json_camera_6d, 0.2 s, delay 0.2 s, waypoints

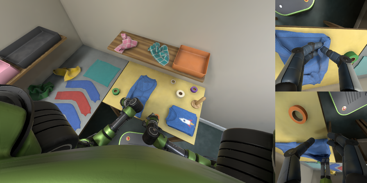R 75 214 794, -17 15 98, -60 77 -22, 33, tips 0 -26 146, 12 24 147, -12 24 147. L -96 119 864, -11 30 95, -88 -47 5, 0, tips 0 6 142, 12 -5 143, -12 -8 144. Base. Camera 876, 0 -46 -89
{"right": {"position": [0.075, 0.214, 0.794], "rotation": [0.781, 0.624, 0.040, -0.602, 0.768, -0.218], "gripper": 0.033, "thumb": [0.000, -0.026, 0.146], "index": [0.012, 0.024, 0.147], "middle": [-0.012, 0.024, 0.147]}, "left": {"position": [-0.096, 0.119, 0.864], "rotation": [-0.460, 0.830, -0.314, -0.881, -0.470, 0.048], "gripper": 0.000, "thumb": [0.000, 0.006, 0.142], "index": [0.012, -0.005, 0.143], "middle": [-0.012, -0.008, 0.144]}, "base": [0.000, 0.000, 0.000]}

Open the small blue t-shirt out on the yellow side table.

{"right": {"position": [0.102, 0.219, 0.789], "rotation": [0.781, 0.618, 0.093, -0.587, 0.776, -0.231], "gripper": 0.032, "thumb": [0.000, -0.026, 0.146], "index": [0.012, 0.025, 0.147], "middle": [-0.012, 0.024, 0.147]}, "left": {"position": [-0.074, 0.136, 0.873], "rotation": [-0.474, 0.828, -0.300, -0.860, -0.508, -0.046], "gripper": 0.000, "thumb": [0.000, -0.008, 0.134], "index": [0.012, 0.005, 0.138], "middle": [-0.012, 0.005, 0.139]}, "base": [0.000, 0.000, 0.000]}
